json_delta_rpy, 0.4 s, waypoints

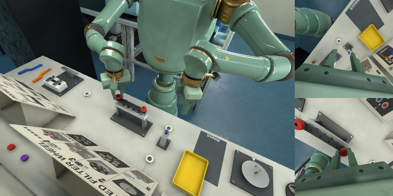R 454 -45 151, -1 0 -100, 75 -66 -1, 22. L 411 232 212, 1 0 -100, 86 51 1, 42. Base. Camera 809 280 642, -61 -31 -73, -50 87 5

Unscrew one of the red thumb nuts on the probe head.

{"right": {"position": {"x": 0.2, "y": -2.2, "z": -0.4}, "rotation": {"roll": 0.5, "pitch": 0.2, "yaw": 27.5}, "grip": 0.34}, "left": {"position": {"x": 0.0, "y": -0.6, "z": 0.1}}, "base": {"forward": 0.2, "left": -0.1, "turn_left": 0.0}}
